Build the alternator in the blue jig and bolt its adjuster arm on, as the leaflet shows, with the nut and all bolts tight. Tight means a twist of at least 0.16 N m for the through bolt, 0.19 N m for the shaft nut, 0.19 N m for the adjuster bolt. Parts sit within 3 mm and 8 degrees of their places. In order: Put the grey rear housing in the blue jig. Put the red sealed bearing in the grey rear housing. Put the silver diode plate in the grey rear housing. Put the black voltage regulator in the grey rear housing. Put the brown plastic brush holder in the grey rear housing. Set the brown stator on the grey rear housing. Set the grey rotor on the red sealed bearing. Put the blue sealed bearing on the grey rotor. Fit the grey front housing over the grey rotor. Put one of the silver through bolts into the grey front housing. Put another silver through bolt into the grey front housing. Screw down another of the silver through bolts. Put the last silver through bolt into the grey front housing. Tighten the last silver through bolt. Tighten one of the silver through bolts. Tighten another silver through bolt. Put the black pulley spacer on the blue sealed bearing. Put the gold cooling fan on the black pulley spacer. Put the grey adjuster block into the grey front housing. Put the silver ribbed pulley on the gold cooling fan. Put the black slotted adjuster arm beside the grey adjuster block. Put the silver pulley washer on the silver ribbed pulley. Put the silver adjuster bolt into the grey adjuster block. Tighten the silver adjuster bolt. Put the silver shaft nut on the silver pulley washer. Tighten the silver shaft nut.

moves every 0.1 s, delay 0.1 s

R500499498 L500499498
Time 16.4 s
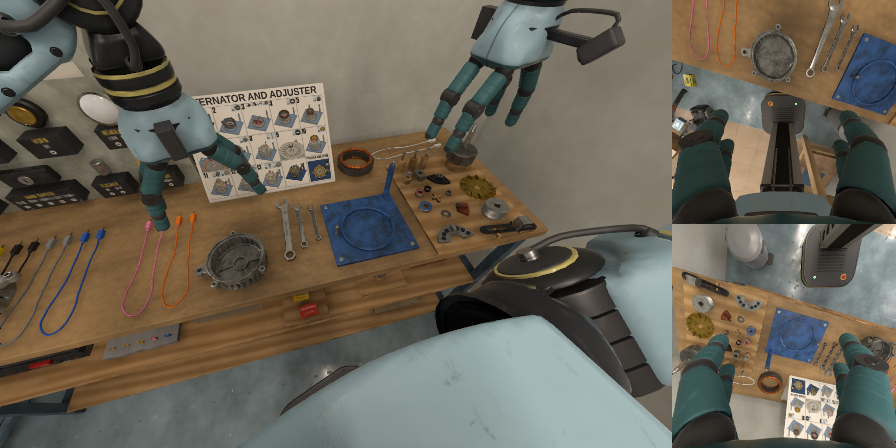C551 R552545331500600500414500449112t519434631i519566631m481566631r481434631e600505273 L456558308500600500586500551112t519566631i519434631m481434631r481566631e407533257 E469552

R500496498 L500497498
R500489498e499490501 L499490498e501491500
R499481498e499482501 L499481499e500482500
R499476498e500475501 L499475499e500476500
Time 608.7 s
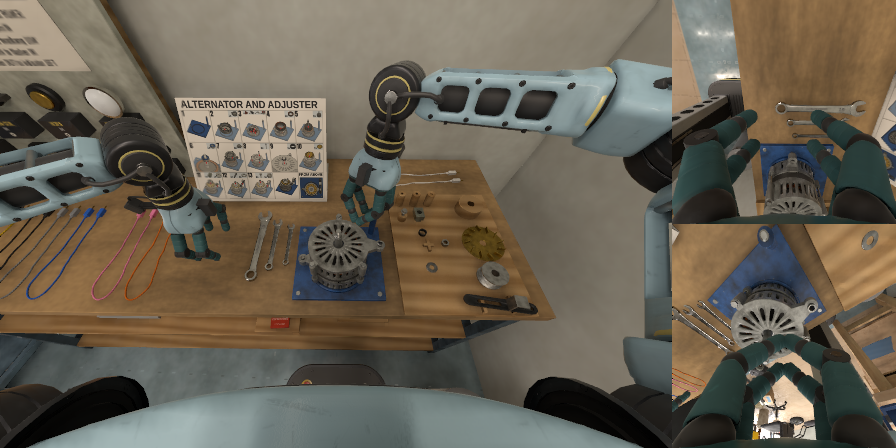C553 R512591320486597481579499438000t518495631i519507631m481505632r481494632e588530295 L437603313500600501501499600055t519535632i519464631m481465631r481535631e379543262 E500554

R471507486
R484510492
R493509496
R499506498
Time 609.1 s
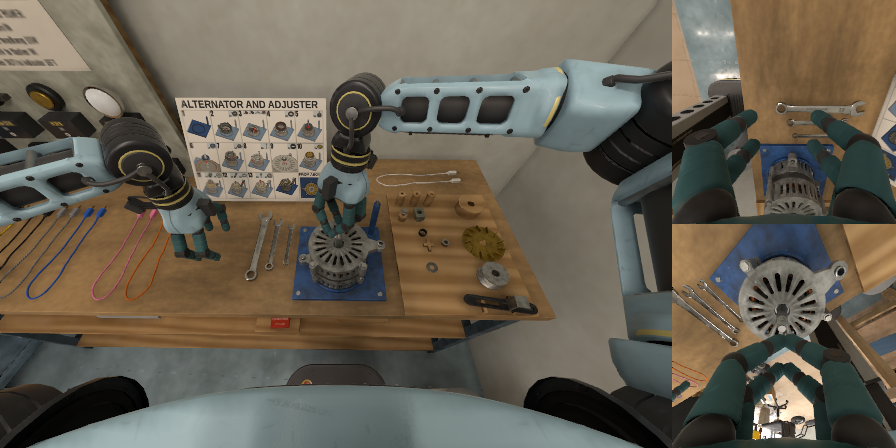C553 R501593315486597481579499438000t518495631i519507631m481505632r481494632e580530298 L437603313500600501501499600055t519535632i519464631m481465631r481535631e379543262 E500554

hold
hold
hold
R503496500500501500500m500487494r500513494
R507493502500503500500t500501498i500496497m500495496r500506496
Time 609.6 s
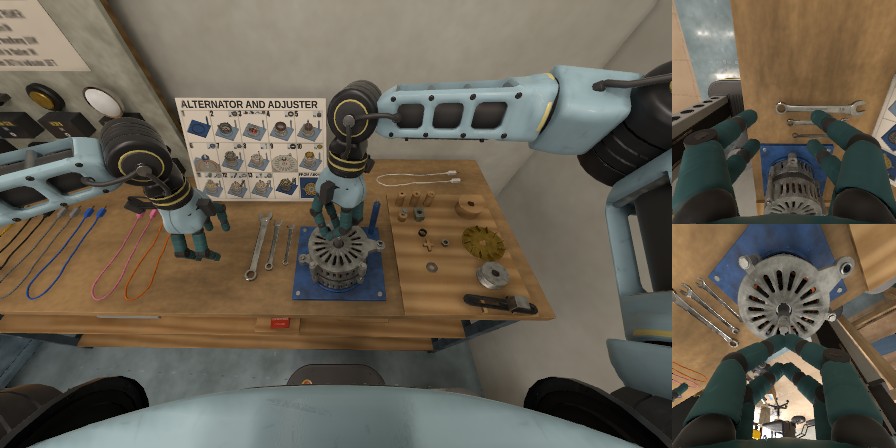C553 R500595315485597481579500438000t518495631i519507631m481505632r481494632e579531298 L437603313500600501501499600055t519535632i519464631m481465631r481535631e379543262 E500554

R519492508501510500500t500489500i500508499m500508499r500492499
R533495514501518499500t500482500i500516500m500517499r500483499
R550498522501527499500t500483501i500517501m500517500r500483500e539496482
R564499529501535498500e545496476
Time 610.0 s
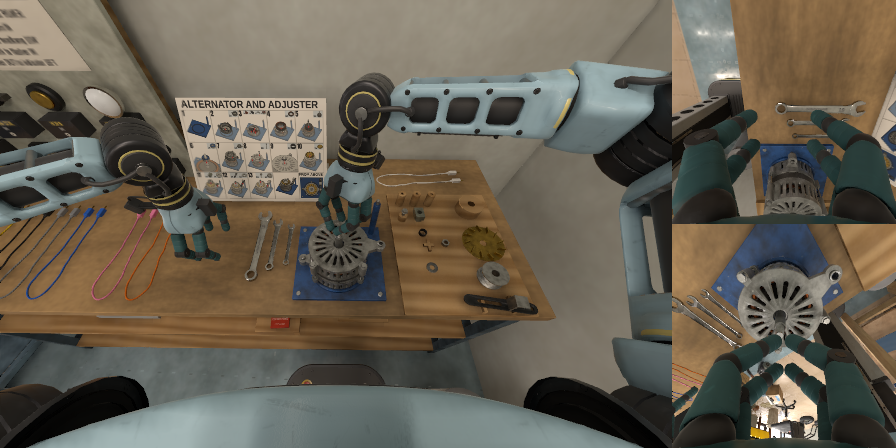C553 R505593317484597483573500431009t518487631i519512630m481511631r481489631e584530296 L437603313500600501501499600055t519535632i519464631m481465631r481535631e379543262 E500554

R573499533501540498500m500507500
R576499535501542497500
R577500535501542497500
R576500535501542497500
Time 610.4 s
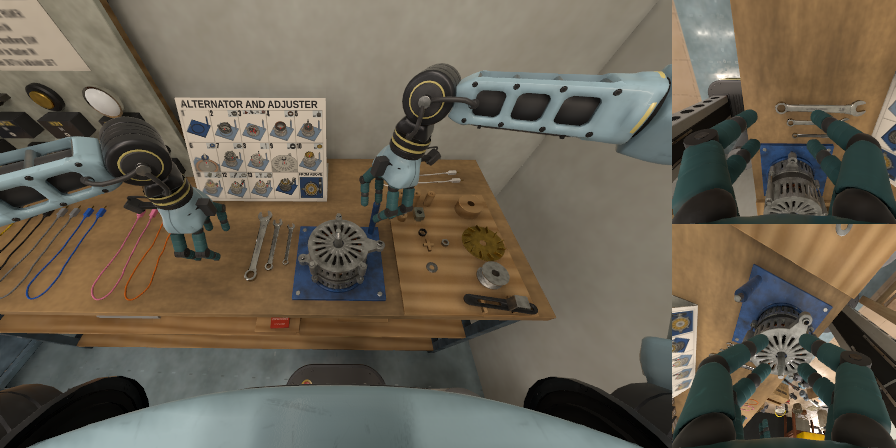C553 R526592328480598491538500407031t518476631i519524631m481524631r481477631e599529287 L436602313500600501501499600055t519535632i519464631m481465631r481535631e379543262 E500554

R573501534501541497500
R568503531500538497500e519503482
R554510524500530497500
R539519517500522497500
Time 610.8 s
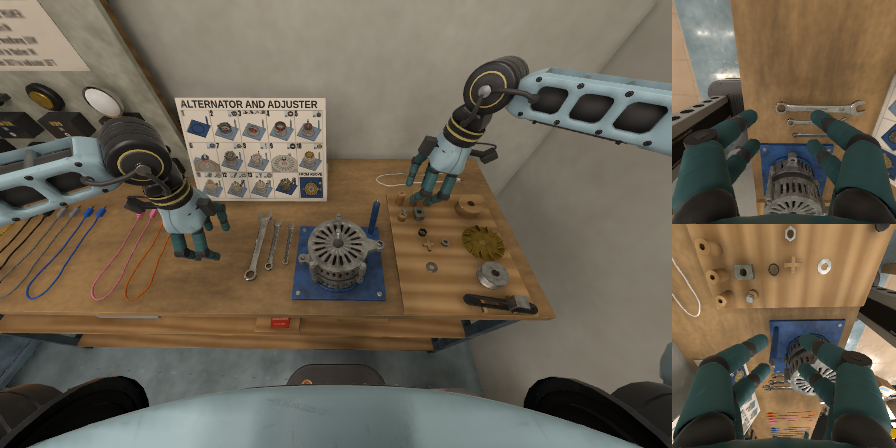C553 R550593339480598501492500400032t518476631i519524631m481524631r481476631e609532279 L436602313500600501501499600055t519535632i519464631m481465631r481535631e379543262 E500554

R522531510 L500500499
R510540504
R504545501
R501548499
